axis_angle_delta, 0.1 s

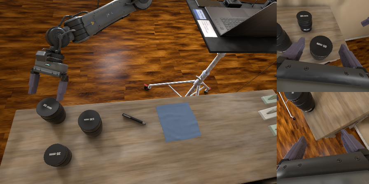R 544 -150 974, 4 57 -82, 93 -32 -17, 94. L 501 67 1004, 76 -29 -58, -36 -93 0, 94. Camera 813 312 1515, -49 16 -86, 14 98 10

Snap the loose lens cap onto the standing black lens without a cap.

right position: 0.0 0.0 0.0
left position: -3.8 1.4 2.1
